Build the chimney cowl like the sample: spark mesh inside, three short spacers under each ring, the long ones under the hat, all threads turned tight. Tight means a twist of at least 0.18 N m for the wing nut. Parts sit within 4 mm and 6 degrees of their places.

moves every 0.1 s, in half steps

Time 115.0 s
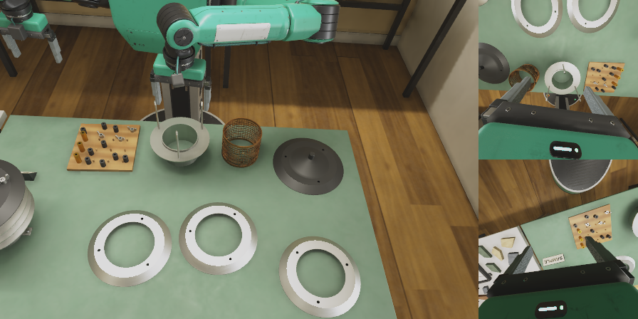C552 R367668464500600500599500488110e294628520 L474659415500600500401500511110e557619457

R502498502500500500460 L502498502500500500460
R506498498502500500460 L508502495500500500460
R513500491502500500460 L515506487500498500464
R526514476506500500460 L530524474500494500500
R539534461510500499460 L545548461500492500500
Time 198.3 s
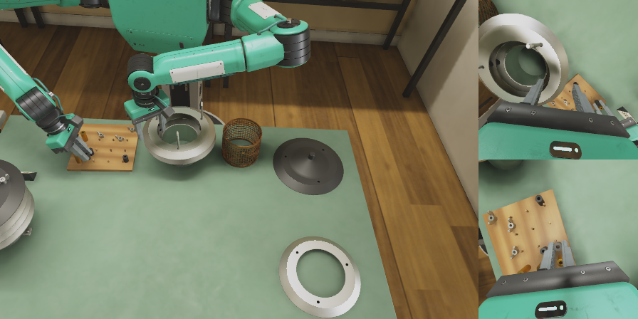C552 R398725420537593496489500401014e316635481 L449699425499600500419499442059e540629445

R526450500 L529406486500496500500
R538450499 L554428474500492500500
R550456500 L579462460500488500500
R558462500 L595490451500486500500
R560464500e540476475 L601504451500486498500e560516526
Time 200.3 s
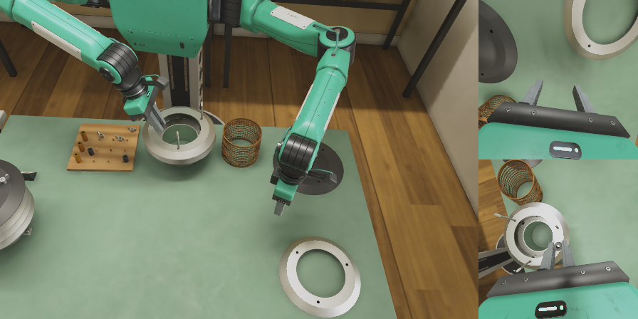C552 R460684418537593496489500401014e358612464 L546710375500600500461500408062e576643463

R540478501 L589530454500486500500e476522476
R530488502 L589530454500486498500e468522470
R520498501 L587528454498484498500e461528463
R512500501 L581530458498486498500
L573532461500488498500
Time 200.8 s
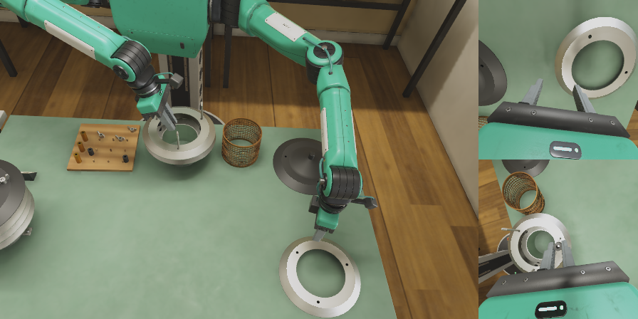C552 R467683418537593495489500401014e365612463 L570719362499600500474500403062e569650456

L554536472500490498500
L523540488
L504530500
L498512502
R498498504
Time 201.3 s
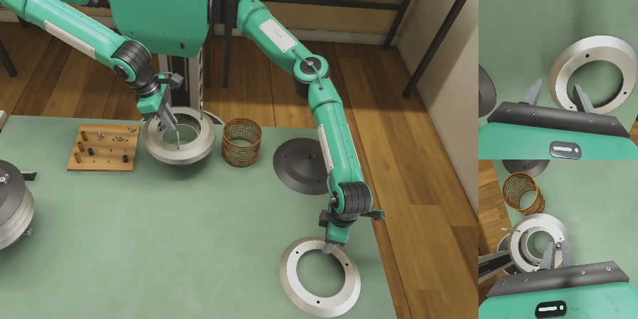C552 R467683418537593495489500401014e365612463 L576726359500600500477500403062e561658450

hold
hold
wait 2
R496498502 L494496506
L492496507
hold
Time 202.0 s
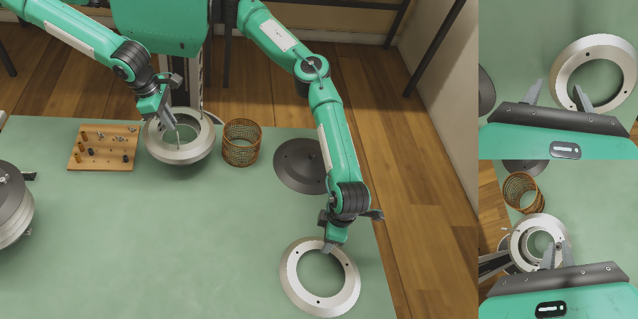C552 R467683418537593495489500401014e365612463 L575726359500600500477500403062e561658451

hold
hold
L498496504
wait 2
R510500499
R520504499
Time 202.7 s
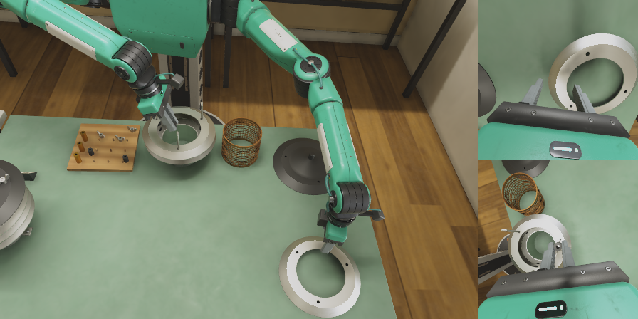C552 R468683418537593495489500401014e366612463 L575726359500600500477500403062e561658451

R514508499
R504508502
R498512502
R498518502e508508493
R498536502e509514491
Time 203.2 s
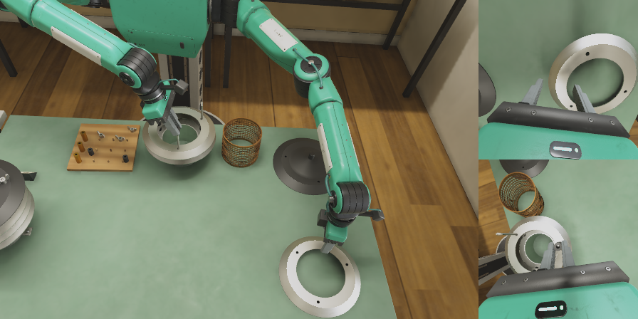C552 R470688417537593495489499401014e368613461 L575726359500600500477500403062e561658451

R498554504
R498562504
R498556502
R498542502
R498524502
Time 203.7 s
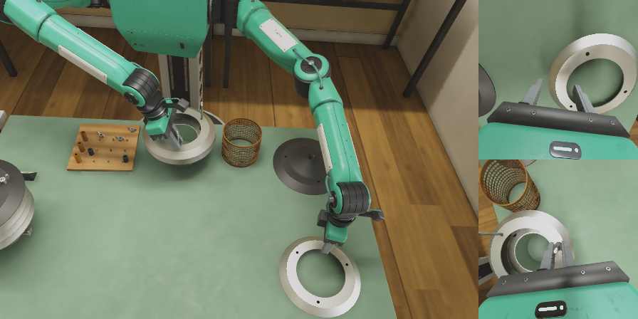C552 R470702417537593495489500401014e370619458 L575726359500600500477500403062e561658451

R498510504
R498502504
R498498502
hold
R498498502500500500511
hold
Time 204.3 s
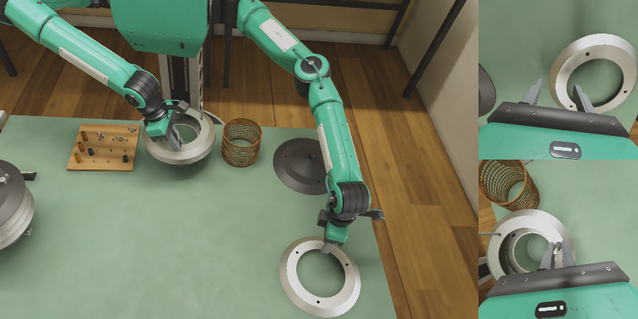C552 R470703417537593495489500401025e370620458 L576726359500600500477500403062e561658451

hold
hold
R496496502
R482484503
R466472506
R455468509500496498500
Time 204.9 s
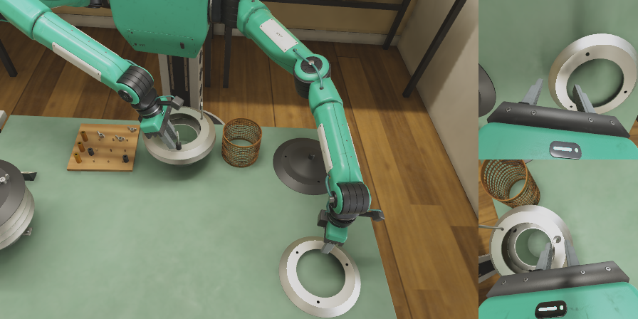C552 R465700418537593495489499401025e366619459 L576726359500600500477500403062e561658451

R449472510500492500500
R452484507500490500500
R460496507500490500500
R457510509500484500500e466518502
R447522512500478500500e458528503
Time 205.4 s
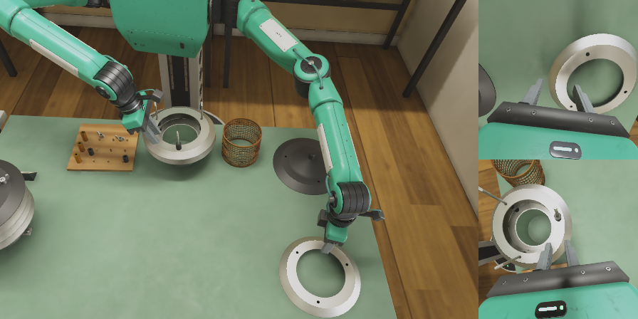C552 R453699420537593500501499400025e354620462 L576726359500600500477500403062e561658451

R431538515500472500500e446544504
R417548518500466500500e440556504
R411552516500462500500e436558508
R415552516500464500500e445556510
R433548515500472500500e461544509
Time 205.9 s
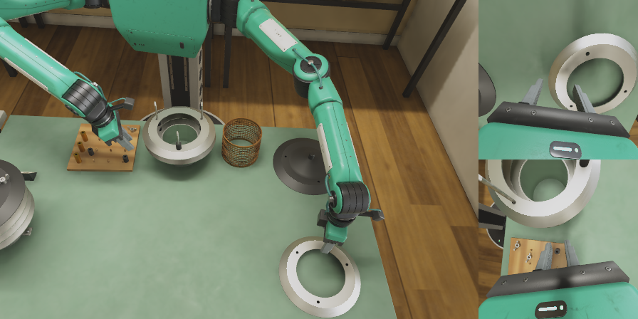C552 R431712423536593512533500406025e337632465 L575726359500600500477500403062e561658451

R451544511500478500500
R472542506
R488538503
R496522502
R498506502500500500500
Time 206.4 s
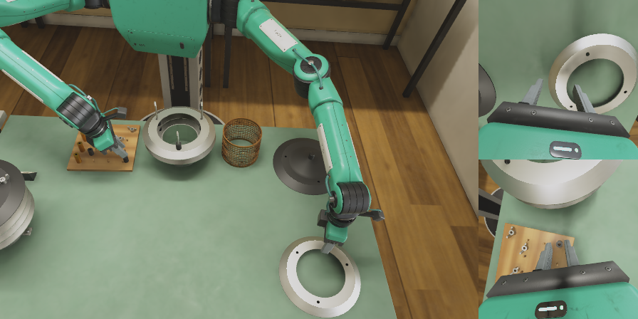C552 R426722424535593515540500408025e333639466 L576726359500600500477500403062e561658451

hold
hold
R500512502
R500524502
R500530502
R500528502
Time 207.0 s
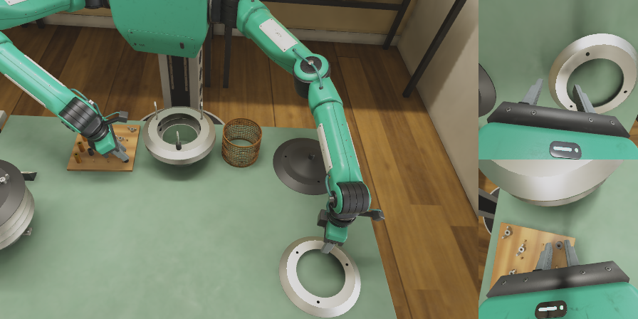C552 R426726424534593515540500408025e334642465 L576726359500600500477500403062e561658451

R498524502
R498520502
R498510502
hold
R498498502
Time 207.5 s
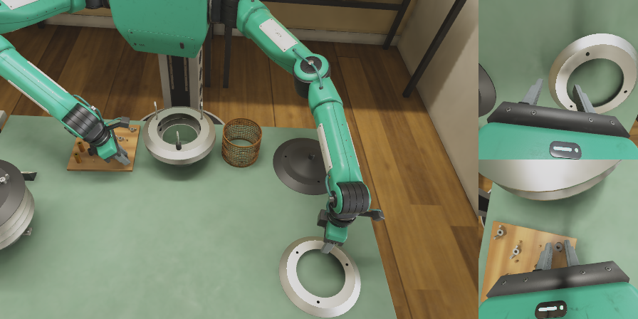C552 R426731424534593515540500408025e334645464 L575726359500600500477500403062e561658451

R498498502500500500475
hold
hold
hold
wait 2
R498478502e504486500
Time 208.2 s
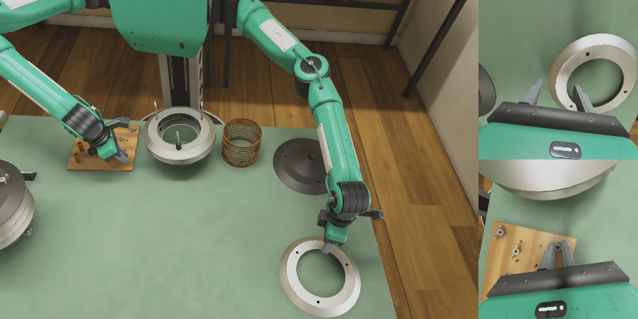C552 R426731424534593515540500408015e334645464 L576726359500600500477500403062e561658451

R500452502
R510426505
R521412513
R535404518
R548404521e526448500
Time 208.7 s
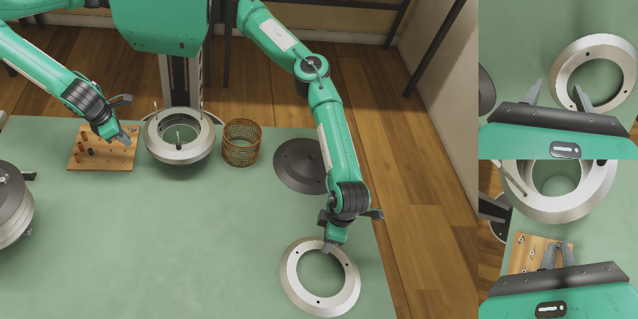C552 R432709427534593515539500408015e335634466 L576726359500600500477500403062e561658451

R552406524500498500500e532446500
R552408524
R556414526
R566420529
R577436535
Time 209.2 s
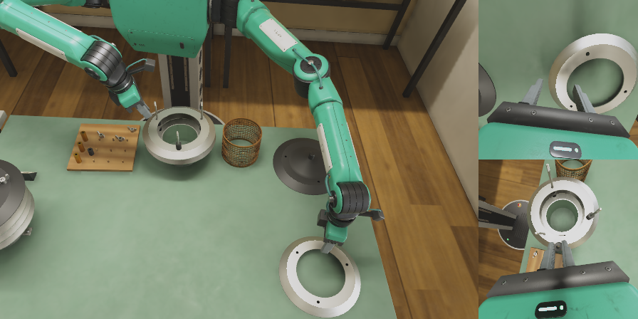C552 R449686434534593515540500408015e345620466 L575726359500600500477500403062e561658451

R585452538e567464489
R593470542
R597484543
R593494542
R585498538
